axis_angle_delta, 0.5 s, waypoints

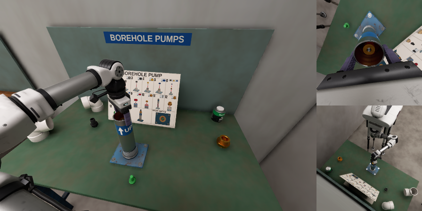R 651 203 278, 0 0 -100, 67 74 0, 75. Base. Head 5 36. Camera 257 7 647, 81 7 -59, 9 -100 0

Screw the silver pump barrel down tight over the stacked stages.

position: 0.1 0.1 0.0; rotation: 0.02 -0.01 -1.00 31.5; gripper: 6.4
base: 0.0 0.0 0.0
